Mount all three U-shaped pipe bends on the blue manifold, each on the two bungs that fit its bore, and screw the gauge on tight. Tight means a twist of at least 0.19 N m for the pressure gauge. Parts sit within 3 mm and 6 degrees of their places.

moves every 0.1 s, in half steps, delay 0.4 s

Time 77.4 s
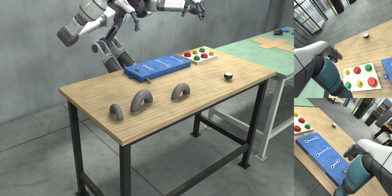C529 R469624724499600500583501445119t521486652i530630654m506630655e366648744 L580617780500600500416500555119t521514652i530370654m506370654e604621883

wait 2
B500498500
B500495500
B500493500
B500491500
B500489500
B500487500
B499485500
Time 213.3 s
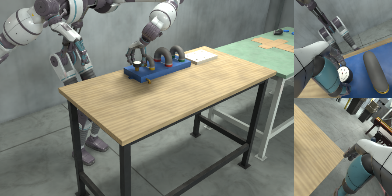C529 R413624579499600500584501445119t521486652i530630654m506630655e300635614 L486669683501600499591499458056t522480653i533404655m509404655e547578767

L500498500497416503500
L500498500495436503500e491442539
L500498500496448501500
L500500500497450501500
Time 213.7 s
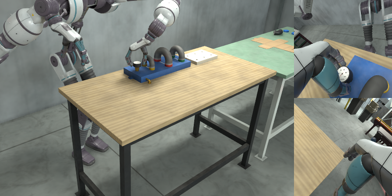C529 R413624579499600500584500445119t521486652i530630654m506630655e300635614 L486669683501600500594499534056t522480653i533404655m509404655e548572786

L499502502497456501500e471396467
L499498502498466499500e466396455
L499496502500474500500e473428466
L497498501500478500500
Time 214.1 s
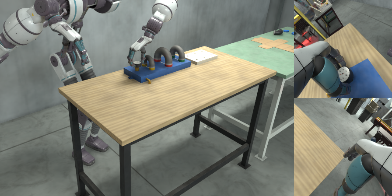C529 R413624579499600500584501445119t521486652i530630654m506630655e300634614 L486669683500600499569501572056t522480653i533404655m509404655e545558790

L499502502500478500500
L501500503500478500500
L504500501500478500500
L503498499498478499500
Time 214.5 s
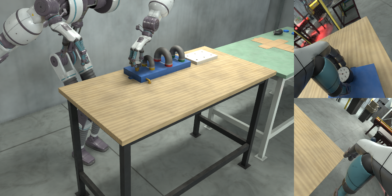C529 R412624579499600500584501445119t521486652i530630654m506630655e300634614 L485669683499600498549502587056t522480653i533404655m509404655e540543783

L498500499498476499500
L498500499500474500500
L498502499500456500500
L498502499500436500500e513592517
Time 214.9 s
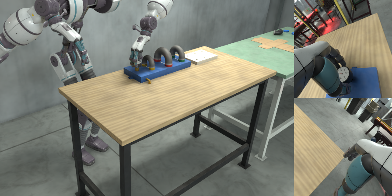C529 R413624580499600500584501445119t521486652i530630654m506630655e300634614 L486669683500600499535501594056t522480653i533404655m509404655e545557793

L502500501500420500500
L500498500498408499500e507578458
L498500499498398499500e505566420
L497500497500394500500
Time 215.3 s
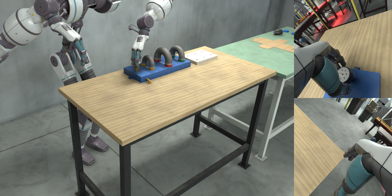C529 R413624579499600500584501445119t521486652i530630654m506630655e300635614 L485669683499600499509501600056t522480653i533404655m509404655e547573798

L497500497503394499500e492554363
L496502499503398499500e484536356
L496502499503404497500t500499500i500501500m501502500e479528365
L496502499505416497500t500496500i500505500m501505500e476502381
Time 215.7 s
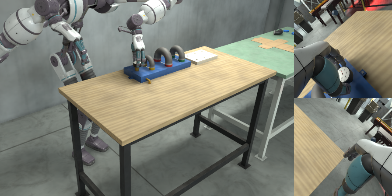C529 R413624580499600500584501445119t521486652i530630654m506630655e300634614 L486669683498600498444501583056t522480653i533404655m509404655e549587786

L497500501505428497500t500495500m500506500e475464395
L500498500505454497500i500505500m500506500e481456429
Lt500501500i500505500m500505500
Lt501494499i500503499m500503498
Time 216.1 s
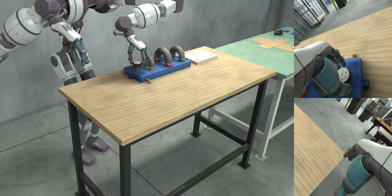C529 R413624579499600500584501445119t521486652i530630654m506630655e300634614 L486669683498600496403499525054t522479653i533405655m509405655e546594761

Lt501484497i500506498m499507497
Lt502475495i499509498m499511496
L498500499t502477495e500512500
Lt502476495i499510498m500512497e502532507
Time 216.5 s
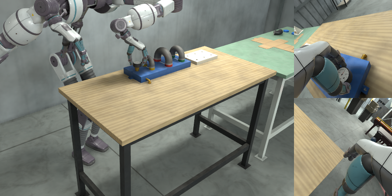C529 R413624579499600500584501445119t521486652i530630654m506630655e300634614 L486669683500600498400499497047t521478653i533411655m509410655e544588753

Lt502477495i499511498e503544511
Le500546513
L500500500500512500500e503542524
L500500500498542499500
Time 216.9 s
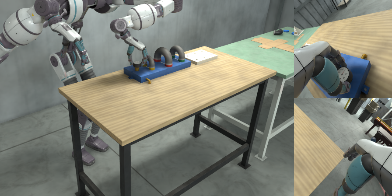C529 R413624579499600500584501445119t521486652i530630654m506630655e300635614 L486669683500600498400500498043t521474653i534411654m509410654e544591753

L500500500498572499500
L501502503498594499500e523444598
L502502501498604499500
L502500501498610499500e514446637
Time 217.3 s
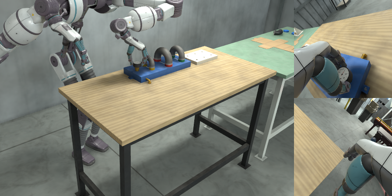C529 R413624579499600500584501445119t521486652i530630654m506630655e300634614 L486669683499600499400500505043t521475653i534412654m509411654e545598759

L502500501498610499500e507444635
L502502501497608501500
L502502501497602501500e494438590
L502502501497592503500
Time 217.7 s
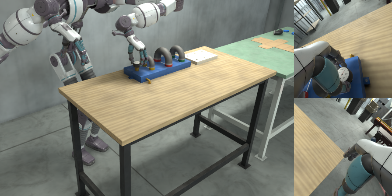C529 R413624579499600500584500445119t521486652i530630654m506630655e300635614 L485669683500600499425501566043t522475653i534412654m509411654e549586780

L502502501499584504500e486404510
L503500499499564504500
L503500499499540502500
Re501500498 L503500499499524502500e488442473
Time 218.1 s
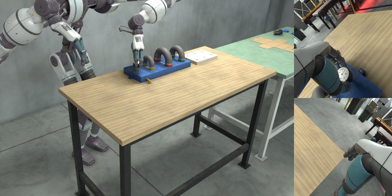C529 R413624580499600500584500445119t521486652i530630654m506630655e300635614 L485669683501600499491501600043t522475653i534412654m509411654e547573797

L503500499499518502500
L500500500500518500500t499477495
L503500499500518500500
L500502500500518500500
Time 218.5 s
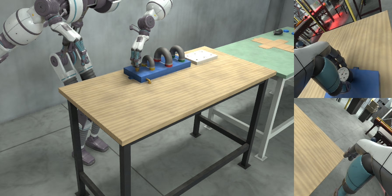C529 R413624579499600500584501445119t521486652i530630654m506630655e300634614 L485669683500600499531501595043t523475653i534412654m509411655e545557793

L503500499500518500500e468424443
L505500497500518500500e476448457
L503500497500518500500e493488483
L503502499500518500500e514530515
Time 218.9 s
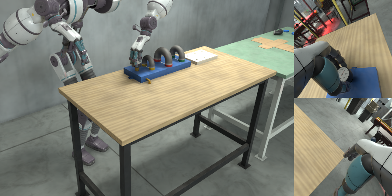C529 R413624579499600500584501445119t521486652i530630654m506630655e300634614 L485669683500600498544502590043t522475653i534412654m509411655e541545785

L503502499500518500500
L503500499500530500500e539602555
L501502498500544500500
L503500499499552502500
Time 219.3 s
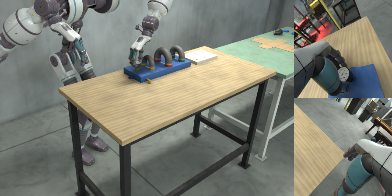C529 R412624579499600500584501445119t521486652i530630654m506630655e300634614 L485669683500600498555501583043t523475653i534412654m509411655e539541781

L503500499499554502500e519586506
L501500498500568500500
L501502496501590498500e508562444
L501500496501604498500
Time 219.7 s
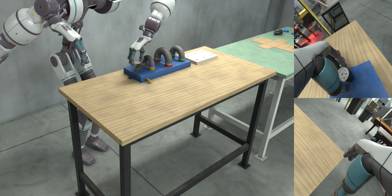C529 R413624580499600500584500445119t521486652i530630654m506630655e300635614 L485669683501600498574501567043t523475653i534412654m509411655e546562790

L501500496501610498500t498478495
L499500497503610499500e488526389
L499500497503610497500e479506382
L499500496501610496500e474492386
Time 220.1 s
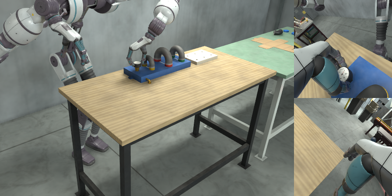C529 R413624580499600500584501445119t521486652i530630654m506630655e300634614 L486669683500600497598500518043t522474653i534411654m509411655e548575780

L499500497501610496500
L499498497502608494500e465468400
L499498497500608494500e461452407
L499498497500610494500e464456423
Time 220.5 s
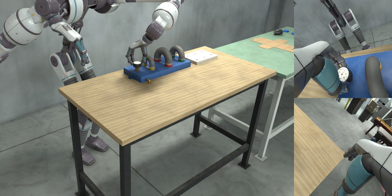C529 R413624579499600500584501445119t521486652i530630654m506630655e300634614 L486669683499600497582499443043t522474653i534412654m509411655e545579759

L499498497499610496500e470468442
L498498499499598496500
L498498499499580496500e483472474
L501498498499552496500
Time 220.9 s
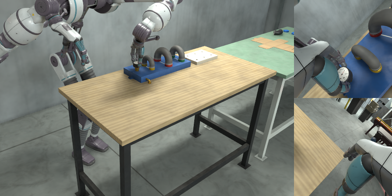C529 R413624579499600500584501445119t521486652i530630654m506630655e300634614 L486669683498600498518498402043t522474653i534412654m509411655e539572742

L503498497499524497500t489478495m501509497
hold
Lt487479495i499510498
Lt494483496i499509498m501509497
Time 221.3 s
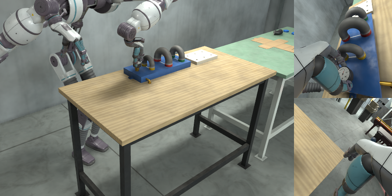C529 R413624579499600500584501445119t521486652i530630654m506630655e300634614 L486669683499600498456498410042t529474653i534411655m508412654e535568736

Lt495492498i500504499m501504499
L498496499t501500500i500499500m500501500
Lt500501500m500499500
L498496499
L500490500t499501500i499500500
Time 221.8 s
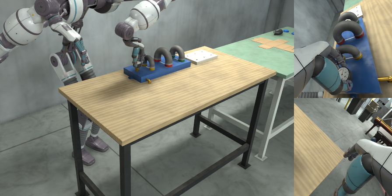C529 R413624579499600500584501445119t521486652i530630654m506630655e300634614 L486669683500600498453498412042t529474653i534412654m508411654e535568736

L500484500500502500500t499502500i500499500m500499500
L497474501t498506500i500495500m500495500
L495464503t496505500i500493500m501493500
L486454510t495503500i500496500m501496500e496466507
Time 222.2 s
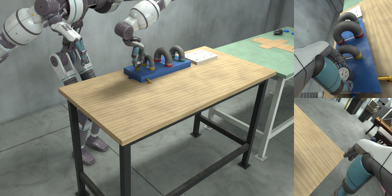C529 R413624579499600500584501445119t521486652i530630654m506630655e300634614 L486668683500600498451498413046t529476653i534409655m508409655e535567736

L473446519t495499500i500499500m501500500
L460438527t496502500i500498500m500498500
L452432533502500501500t498506500i500494500m500494500
L451432535t499508500i500493500m500493500e489454501
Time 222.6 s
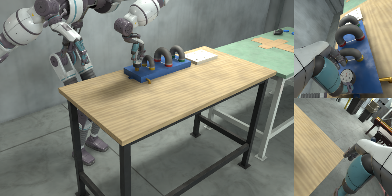C529 R413624579499600500584501445119t521486652i530630654m506630655e300634614 L484661684500600498451498413057t525481653i534403655m509403655e535562737

L454438531e485456501
L460448525e485462499
L468460521504500501500
L478470516
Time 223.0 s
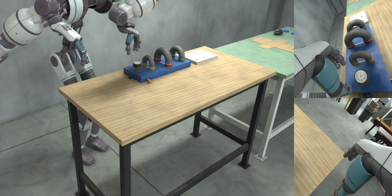C529 R413624579499600500584501445119t521486652i530630654m506630655e300634614 L475647690500600498451498413067t522485653i534398655m509398655e533553738

L486482510
L492490504
hold
hold
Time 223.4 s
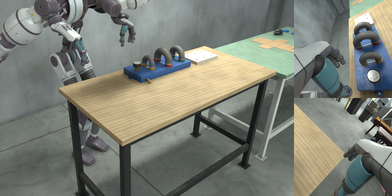C529 R413624579499600500584501445119t521486652i530630654m506630655e300634614 L468638695500600499451499413071t521488653i534396655m509396655e531547738

hold
hold
hold
hold
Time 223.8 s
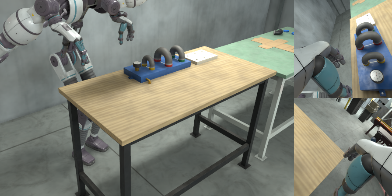C529 R413624579499600500584501445119t521486652i530630654m506630655e300634614 L467636695500600499451499413071t521488653i534396655m509396655e530546738

hold
hold
hold
hold
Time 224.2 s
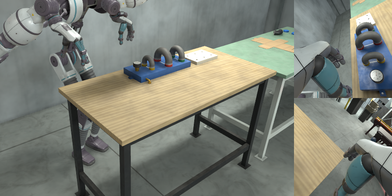C529 R413624579499600500584501445119t521486652i530630654m506630655e300634614 L467636695500600499451499413071t521488653i534396655m509396655e530546738

hold
hold
hold
hold
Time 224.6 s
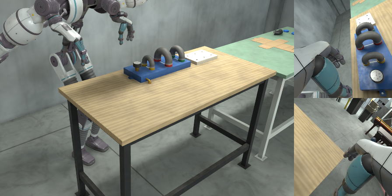C529 R413624579499600500584501445119t521486652i530630654m506630655e300634614 L467636695500600499451499413071t521488653i534396655m509396655e530546738

done
